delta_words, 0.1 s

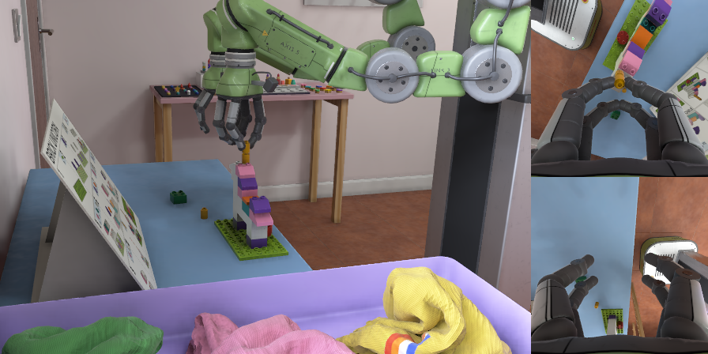R -103 311 1465, 0 100 0, 95 0 32, 71, tips 18 -43 146, 18 44 147, -18 43 147, -18 -43 147. L -46 277 1161, 0 100 0, -66 0 -75, 9, tips 19 12 146, 18 -13 146, -18 -5 143, -18 5 142. Base. Camera 460, 1 29 96, 100 -3 0

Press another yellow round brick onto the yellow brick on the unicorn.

R right 0 tipaway 0 open 1t500501500i500500500m500500500r500500500 L right 1 down 4 tipaway 0 close 9t500476487i500533481m500524484r500476486 B500500500
